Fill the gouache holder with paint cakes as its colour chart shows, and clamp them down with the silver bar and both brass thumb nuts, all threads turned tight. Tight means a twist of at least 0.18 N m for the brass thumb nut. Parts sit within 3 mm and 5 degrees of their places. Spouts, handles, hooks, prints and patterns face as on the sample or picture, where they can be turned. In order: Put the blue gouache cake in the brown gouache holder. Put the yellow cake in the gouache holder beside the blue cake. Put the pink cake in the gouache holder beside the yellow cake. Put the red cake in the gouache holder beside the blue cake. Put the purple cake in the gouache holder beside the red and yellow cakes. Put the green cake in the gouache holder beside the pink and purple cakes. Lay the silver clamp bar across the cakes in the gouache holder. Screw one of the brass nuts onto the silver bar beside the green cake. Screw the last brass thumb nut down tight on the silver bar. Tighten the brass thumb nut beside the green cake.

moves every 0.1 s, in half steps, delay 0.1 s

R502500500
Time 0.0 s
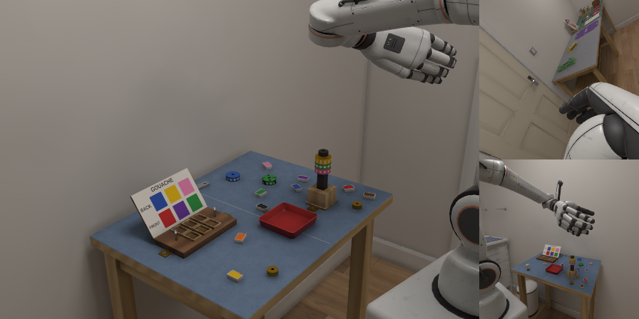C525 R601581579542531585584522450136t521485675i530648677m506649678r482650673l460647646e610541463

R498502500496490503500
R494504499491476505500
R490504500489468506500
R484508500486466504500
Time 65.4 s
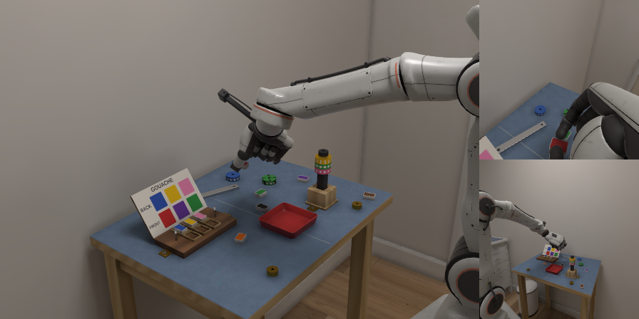C525 R491651564456586524547499588005t525545655i526580657m509564589r486561580l469559573e595571472

R427536430498516502500
R430540428498516502500
R439544430498514500500
R445546429498514500500
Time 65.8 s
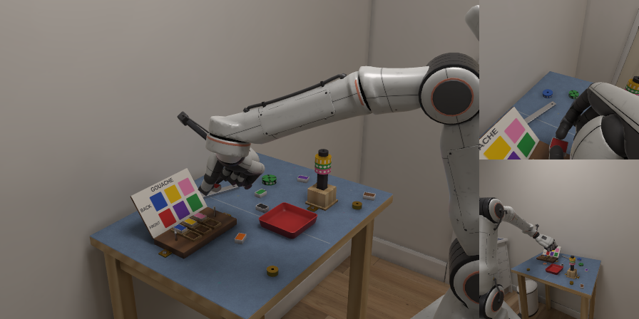C525 R477658551459586529557500582005t525545655i526580657m509564589r486561580l469559573e583574473

R459548441500512502500
R471550452498510502500
R481546468498508500500
R491538483498506500500
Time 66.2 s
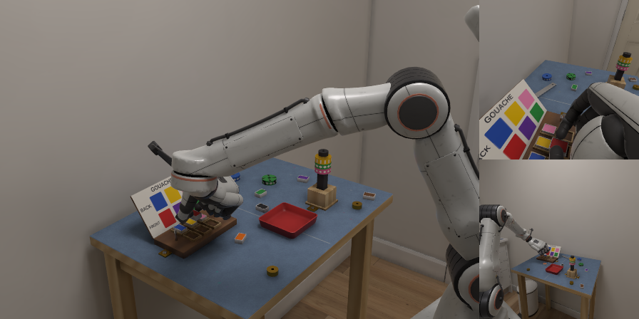C525 R466671537462586534566500575005t525545655i526580657m509564589r486561580l469559573e566580471

R499528492
Ri501494497l500500499
R502498500500500500500t501507497
Rt501505498i501496498l501500500
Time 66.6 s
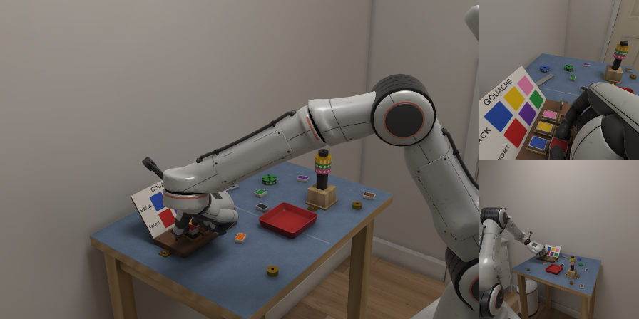C525 R465676535463586534568500574005t525545655i526580657m509564589r486561580l469559572e564582471

Rm500500502r500499502l501499502
R504498501m500499504r500499503l501499503
Rr500499503l501499503
Rm500499503r500499502
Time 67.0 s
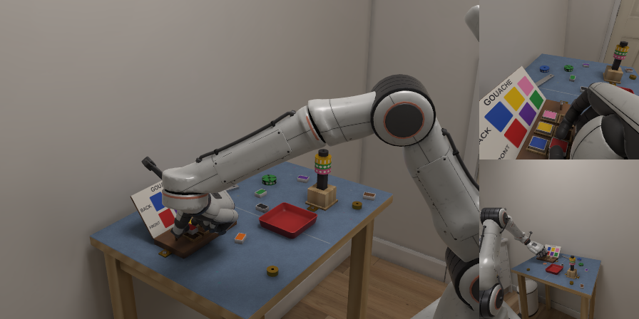C525 R465676535463586534568500574005t525545655i526580657m509563591r486560582l469558574e564582471

R504502501
R504504501500498500500
R504506501
R502506500
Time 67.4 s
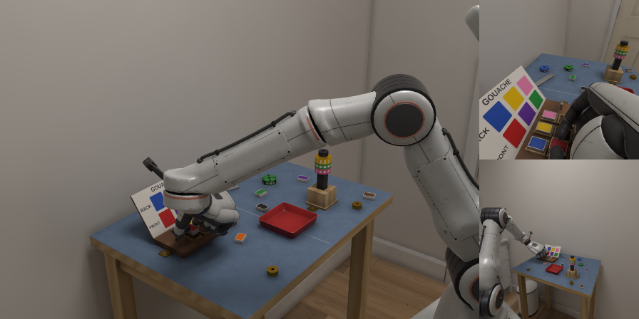C525 R466676536463586534567500574004t525545655i526580657m509562594r486559584l469558576e564582472

R502506500
R502506500
R502506500
R502508500
